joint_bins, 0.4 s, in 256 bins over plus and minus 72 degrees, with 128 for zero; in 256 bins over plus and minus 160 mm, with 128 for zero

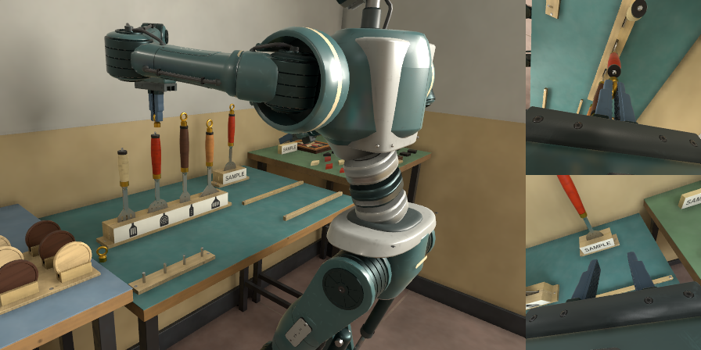R joints 32 79 -61 129 0 -54 87, 474 -331 208, 87 -7 -50, -9 -100 0, 42. L joints 96 30 -86 76 93 -98 -34, 546 167 324, 0 0 -100, 99 17 0, 6. Torso joints 422. Base. Camera -373 782 502, 62 -72 -30, -75 -66 4

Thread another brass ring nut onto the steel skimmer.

128 128 128 128 128 128 128 98 127 130 128 130 127 129 127 0 128 128 128 128
